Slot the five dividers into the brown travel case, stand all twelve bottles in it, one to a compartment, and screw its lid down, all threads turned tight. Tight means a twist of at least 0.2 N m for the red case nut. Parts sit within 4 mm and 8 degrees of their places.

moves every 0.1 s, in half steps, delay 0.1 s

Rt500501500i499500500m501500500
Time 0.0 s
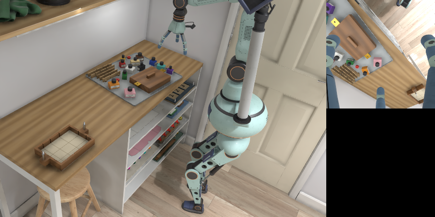C537 R545694653500600500475500403142t500418647i571541647m429541647e624606627

R498506499500508500500t500512500i490494500m510494500
R495518496500520500500
R489532494500536500500t500511499i491495499m509495499
R485546490500554500500t500507499i491495499m509495499
R481560489500568500500t500506500i490495500m510495500
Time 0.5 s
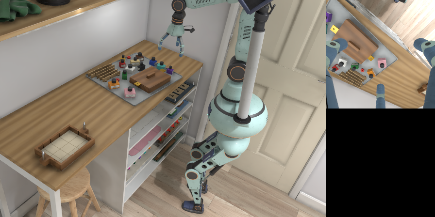C537 R543701652500600500450500413119t500432646i558534647m442534647e620607628

R479570488500580500500t500505500i490494500m510494500
R478576485499586502500t500506500i489494500m511494500
R476576485501588503500t500507500i490494500m510494500
R476576485500588500500t500508500i490494500m510494500
R478574485499586502500t500508500i490494500m510494500
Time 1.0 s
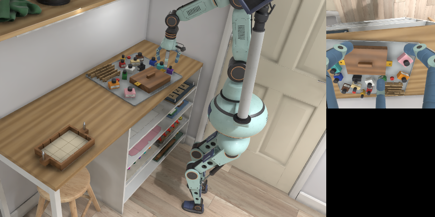C537 R536723648501600500401501484086t500444647i542524647m458524647e607610632

R479568488499580502500t500508500i490494500m510494500
R483558489499568502500t500509500i490494500m510494500
R488542491501550503500t500510500i490494500m510494500
R492528493500534500500t500512500i489494500m510494500
R495516496500520500500t500512500i489494500m511494500
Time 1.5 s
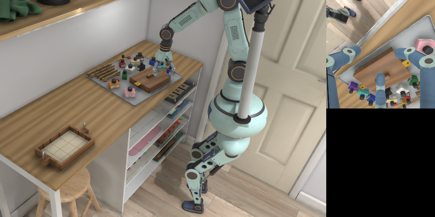C537 R533735645501600500405501532057t500457647i529516647m471517647e595614633

Rt500512500i489494500m511494500
Rt500512500i489494500m511494500
Rt500512500i495497500m505497500
Rt500512500i495497500m505497500
R500502500t500509500i499499500m501499500
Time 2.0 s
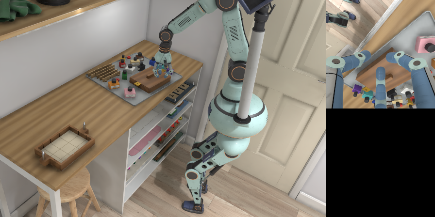C537 R532736645500600500406500535026t500476647i517510647m483510647e595614633

Rt500507497i488493494m513493494e493494502
R502502501t500505500i499499500m501499500e486486503
R500502500t500508497i489494495m510494495e477476504
Rt500515493i484490489m516491489e470474506
Rt500499501i504502502m496502502e470472506
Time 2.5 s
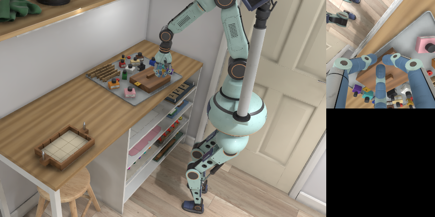C537 R532736645500600500406500535001t500489643i506503642m494503642e591610634

R500502500e474478505
R500500500e482484504
Re491492501
hold
hold
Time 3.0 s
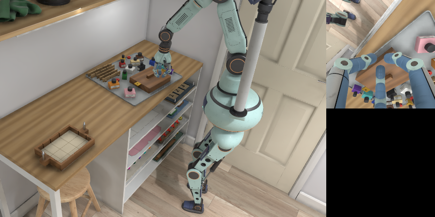C537 R532736645500600500406500535017t500483646i514508647m486508647e586606635

hold
hold
hold
B501502497
B504508489
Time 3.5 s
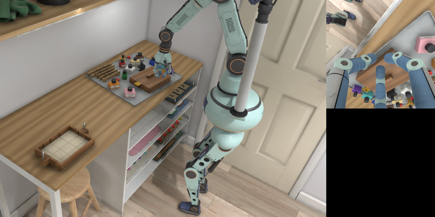C537 R532736645500600500406500535017t500483646i514508647m486508647e586606635

B509515479
B513521470
B516526462
B518529457
B519532454
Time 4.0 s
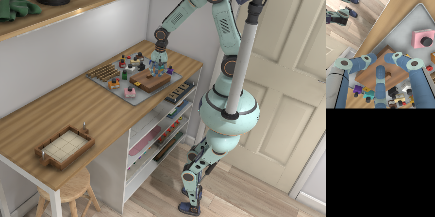C537 R525736647500600500411500546017t500483646i514508647m486508647e577606630

B519532454
B519531454
B518529458
B515525464
B512520471
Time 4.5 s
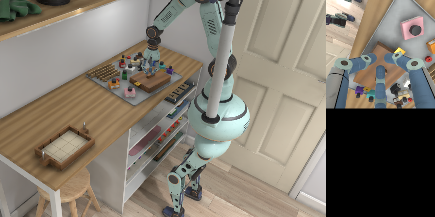C537 R515736651500600500420500560017t500483646i514508647m486508647e564606626

B508514480
B504507489
B505501497
B512499501
B517499501
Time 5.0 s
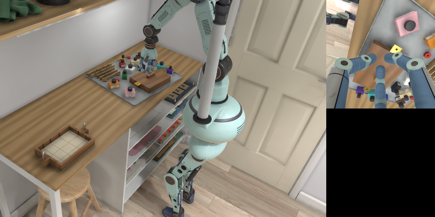C537 R512736653500600500423500563017t500483646i514508647m486508647e560606626

B513500500
hold
hold
hold
hold
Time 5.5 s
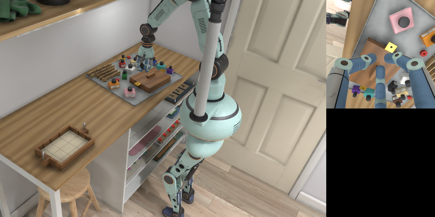C537 R509736655500600500423500563017t500483646i514508647m486508647e557606628

hold
hold
hold
R499500502
R482500513
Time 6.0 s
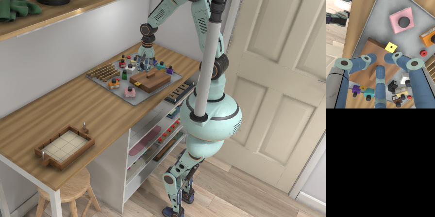C537 R509736655500600500423500563017t500483646i514508647m486508647e557606628

R461500524
R436500540
R416500554
R402500564
R395498570
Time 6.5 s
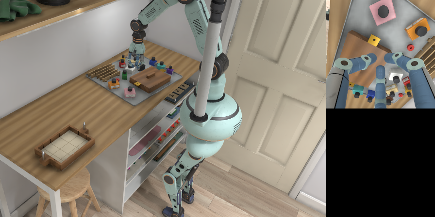C537 R487736669501600500423501563017t500483646i514508647m486508647e545615635

R392500571
R390500572
R391502570
R396506568
R409518562
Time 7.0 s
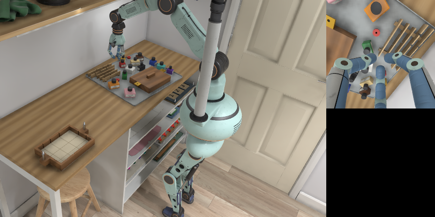C537 R460737686501600500423501563017t500483646i514508647m486508647e527637647

R423530552
R440544540
R453556529
R469566520
R481570512501498503500
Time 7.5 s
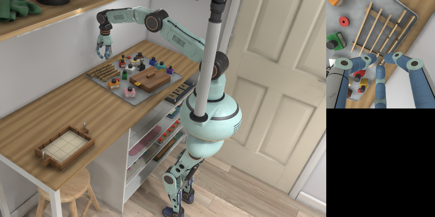C537 R445749696501600500423501563017t500483646i514508647m486508647e516664653

R492560505
R497546501
R500524500
hold
R500500500
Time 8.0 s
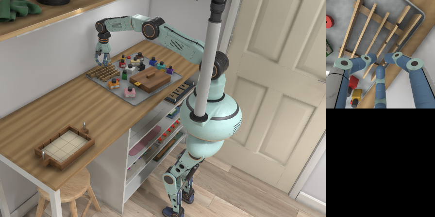C537 R444759697500600500422500563017t500483646i514508647m486508647e515671654

hold
R498502499
R497514501
R497530501
R499536502
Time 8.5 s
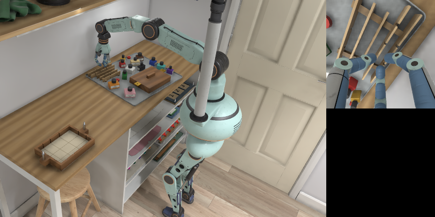C537 R443764697500600500422500563017t500483646i514508647m486508647e515674655

R497536501t500505500i495498500m505498500
R499532502
R499526502t500505500i495497500m505497500
R500514500t500505500i495497500m505497500
Rt500500499i495497500m505497500
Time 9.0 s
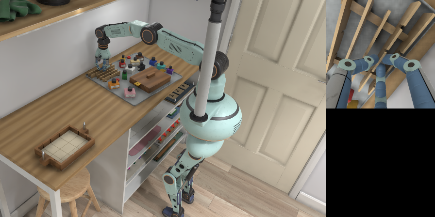C537 R443770697500600500422500563007t500488647i509506647m491506647e514680655

Rt500500499i499499499m505496499
Rt500505498i495496497m505496497
Rt500512495i489493492m510493492
R500500500t500518491i481489487m516489487
R500498500t500518490i481488485m517488486
